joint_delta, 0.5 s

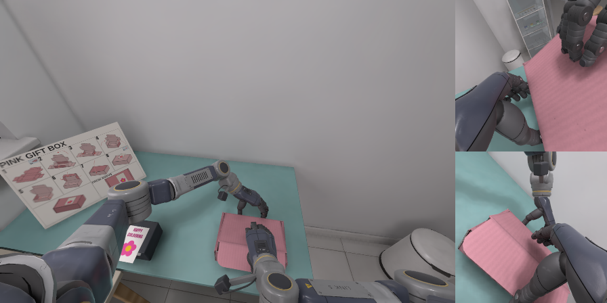R joints 37 46 -121 124 -10 -91 82, 341 -22 854, 19 1 -98, 96 22 19, 96, tips 16 -20 120, 21 106 124, 4 106 125, -12 107 122, -28 104 102. L joints 16 61 -90 46 119 -63 -68, 488 -17 780, -29 -14 -95, -8 99 -13, 69, tips 13 -5 125, 19 -90 125, 4 -89 125, -12 -90 122, -27 -90 109. Torso joints 578. Base. Camera 116 14 1447, 74 13 -66, 17 -99 0

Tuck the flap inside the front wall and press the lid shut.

R488554459480431566500499t497516505i500500501m500500500l500500500 L499499500501501495501502t504502499i503500500m500501500r500500500l500499499 B500500500
